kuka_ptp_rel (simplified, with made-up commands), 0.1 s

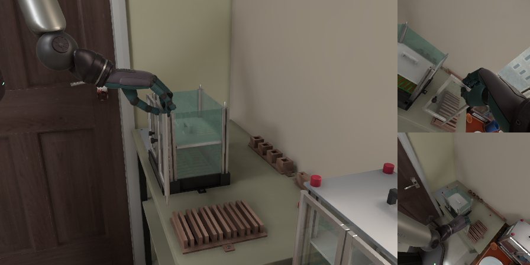R joints 26 36 -15 120 -55 -47 30, 517 -206 273, 37 0 -93, 93 0 37, 0, tips 18 56 117, 22 70 126, 4 70 125, -12 72 122, -28 89 109. Torso joints 838. Base. Camera 396 -945 506, 27 89 -35, 96 -30 -1

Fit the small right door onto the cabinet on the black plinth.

PTP_REL {A1 -1.55, A2 -1.77, A3 0.48, A4 1.22, A5 1.17, A6 1.43, A7 -0.19}
